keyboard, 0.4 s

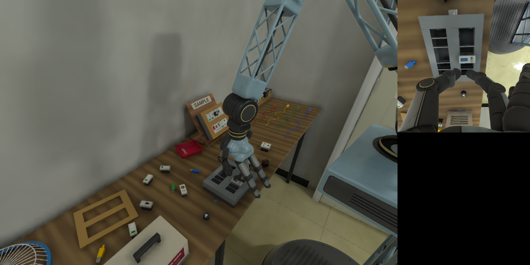R 123 526 542, 0 100 1, 70 0 -72, 11, tips 0 -18 176, 30 125 157, 0 16 178, -30 121 160. Camera 1431, -1 53 85, 100 2 0

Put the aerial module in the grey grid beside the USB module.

> a102 r8 s3 e16 z28 thumb 0 -13 0 middle 0 15 0 ring 0 1 -1
